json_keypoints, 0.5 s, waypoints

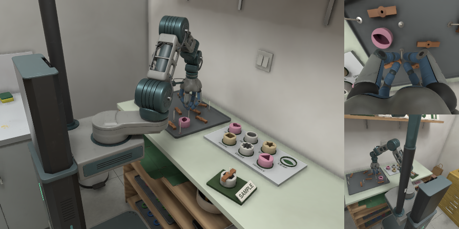R 549 133 85, 0 1 -100, 87 50 0, 19, tips 0 -19 158, 19 0 158, 0 20 158, -19 0 158. Base. Camera -273 -868 713, 51 72 -47, 82 -57 3
{"arm": {"points": [549.2, 132.5, 204.8, 532.0, 123.4, 84.8, 566.3, 142.9, 84.9], "thumb": [0.0, -18.9, 157.7], "index": [19.2, 0.0, 157.6], "middle": [0.0, 19.6, 157.5], "ring": [-18.8, 0.0, 157.7]}, "base": [0.0, 0.0, 0.000]}

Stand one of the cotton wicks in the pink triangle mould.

{"arm": {"points": [548.2, 132.8, 184.1, 540.3, 128.1, 64.0, 557.6, 138.1, 64.2], "thumb": [0.0, -7.9, 157.8], "index": [8.6, 0.0, 157.7], "middle": [0.0, 10.1, 157.6], "ring": [-8.2, 0.0, 157.8]}, "base": [0.2, 0.0, 0.000]}
